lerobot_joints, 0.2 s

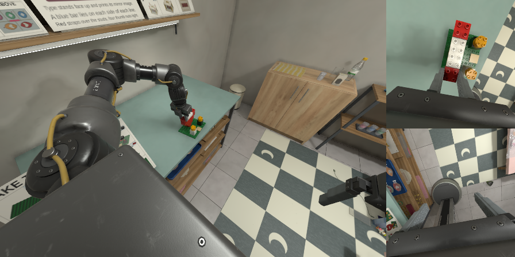R joints 125 30 -86 139 -78 36 -156, 346 -154 349, 0 0 -100, 0 -100 0, 110. L joints 100 61 -113 103 -68 -9 -39, 517 481 110, 21 4 -98, 19 -98 0, 30. Torso joints 747. Base. Head 40 47. Camera 111 75 644, 52 43 -74, 64 -77 1
{"right_j1.pos": 125.3, "right_j2.pos": 30.3, "right_j3.pos": -86.1, "right_j4.pos": 139.0, "right_j5.pos": -78.5, "right_j6.pos": 35.6, "right_j7.pos": -156.3, "right_grip.pos": 100, "left_j1.pos": 100.0, "left_j2.pos": 61.5, "left_j3.pos": -113.5, "left_j4.pos": 102.8, "left_j5.pos": -67.8, "left_j6.pos": -8.8, "left_j7.pos": -39.1, "left_grip.pos": 28, "t1.pos": 747.5, "forward.pos": 0.0, "left.pos": 0.0, "turn_left.pos": 0.0, "pan.pos": 40.0, "tilt.pos": 46.9}

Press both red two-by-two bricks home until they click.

{"right_j1.pos": 125.3, "right_j2.pos": 30.4, "right_j3.pos": -86.1, "right_j4.pos": 139.1, "right_j5.pos": -78.4, "right_j6.pos": 35.6, "right_j7.pos": -156.2, "right_grip.pos": 100, "left_j1.pos": 102.7, "left_j2.pos": 61.6, "left_j3.pos": -114.0, "left_j4.pos": 103.8, "left_j5.pos": -69.4, "left_j6.pos": -7.6, "left_j7.pos": -38.3, "left_grip.pos": 0, "t1.pos": 747.7, "forward.pos": 0.0, "left.pos": 0.0, "turn_left.pos": 0.0, "pan.pos": 40.0, "tilt.pos": 46.9}
